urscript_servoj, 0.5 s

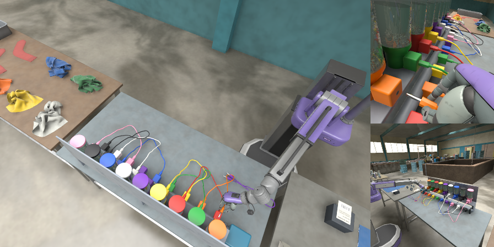R joints 12 84 257 -39 -55 102, 880 -258 156, 48 0 -88, 1 -100 1, 0, tips 16 38 121, 16 63 122, 7 32 69, -8 29 63, -17 31 56. Torso joints 704. Base. Camera 1222 -362 1309, -50 -26 -83, -54 84 6
servoj([0.2015, 1.4624, 0.257, -0.6796, -0.9543, 1.7837])
rq_move(255)
set_thumb([0.016, 0.038, 0.121])
set_index([0.016, 0.063, 0.122])
set_middle([0.007, 0.032, 0.069])
set_ring([-0.008, 0.029, 0.063])
set_little([-0.017, 0.031, 0.056])
set_torso([0.704])
set_base([0.000, 0.000, 0.0000])

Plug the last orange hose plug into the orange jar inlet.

servoj([0.1937, 1.4749, 0.276, -0.6623, -1.0204, 1.7351])
set_thumb([0.019, 0.051, 0.116])
set_index([0.018, 0.048, 0.118])
set_ring([-0.008, 0.029, 0.062])
set_little([-0.016, 0.031, 0.056])
set_base([0.000, 0.000, 0.0002])
